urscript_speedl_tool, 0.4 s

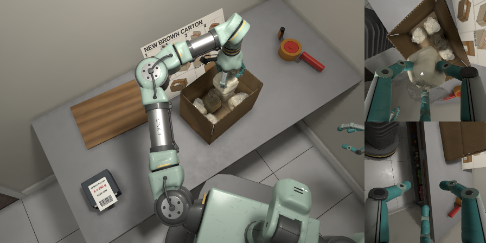R 632 1043 398, -57 77 30, 6 -32 95, 66, tips 0 -41 147, 36 21 147, -35 20 146. L 165 913 578, 5 100 -7, -61 9 78, 52, tips 0 36 147, 29 -18 146, -27 -16 146. Base. Camera 1252, 0 92 40, 100 0 0

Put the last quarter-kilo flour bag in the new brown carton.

speedl(in_tool([0.001, 0.000, 0.000, 0.00, 0.00, 0.00]), a=5) # right
rq_move(135) # right
set_thumb([0.000, 0.000, 0.000]) # right
set_index([0.000, 0.000, 0.000]) # right
set_middle([0.000, 0.000, 0.000]) # right
speedl(in_tool([-0.011, -0.014, 0.001, 0.00, -0.01, -0.05]), a=5) # left
rq_move(189) # left
set_thumb([0.000, 0.000, 0.000]) # left
set_index([0.000, 0.000, 0.000]) # left
set_middle([0.000, 0.000, 0.000]) # left
set_base([0.000, 0.000, 0.000])
